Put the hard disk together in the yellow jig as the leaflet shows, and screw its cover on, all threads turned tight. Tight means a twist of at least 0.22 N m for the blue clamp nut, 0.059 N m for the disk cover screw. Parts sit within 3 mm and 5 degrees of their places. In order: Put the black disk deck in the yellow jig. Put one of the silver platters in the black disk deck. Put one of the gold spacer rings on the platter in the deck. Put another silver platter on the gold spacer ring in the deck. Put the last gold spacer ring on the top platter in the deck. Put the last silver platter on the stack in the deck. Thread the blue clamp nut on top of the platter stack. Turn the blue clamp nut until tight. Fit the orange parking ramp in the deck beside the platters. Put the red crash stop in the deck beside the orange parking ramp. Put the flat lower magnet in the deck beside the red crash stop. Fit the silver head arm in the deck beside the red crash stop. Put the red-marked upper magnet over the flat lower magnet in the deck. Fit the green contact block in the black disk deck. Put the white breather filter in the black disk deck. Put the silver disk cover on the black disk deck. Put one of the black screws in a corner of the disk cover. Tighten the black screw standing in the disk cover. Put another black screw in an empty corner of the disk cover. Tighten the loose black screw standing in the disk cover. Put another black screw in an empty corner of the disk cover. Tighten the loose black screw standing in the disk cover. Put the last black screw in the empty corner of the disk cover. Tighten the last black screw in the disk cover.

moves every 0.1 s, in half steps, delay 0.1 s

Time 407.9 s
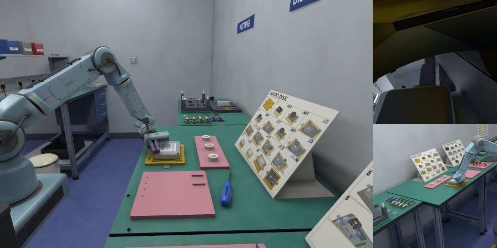C517 R472583447535532412593499537005e421498463

R504502495
R502502495
R501502494
hold
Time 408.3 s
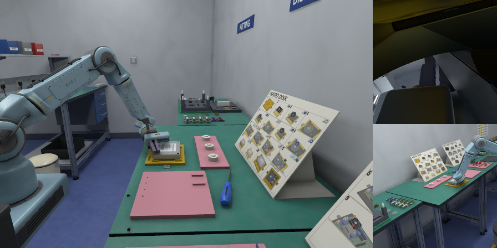C517 R473583447535532412593499537005e421498463

R500502496
R500502496
R498502495
R497502497
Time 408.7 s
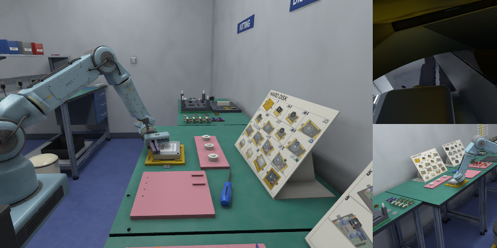C517 R473583446535532412593499537005e421498463

R496500498
R500500500
R500502500
R502504501
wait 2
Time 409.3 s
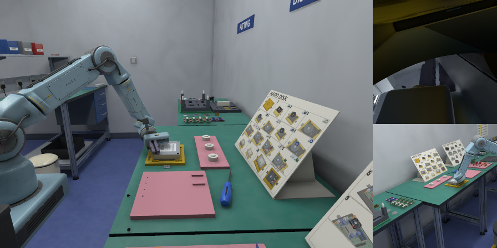C517 R472583446535532412593499537005e421498463

R499504502
R497502501
R495500502
hold
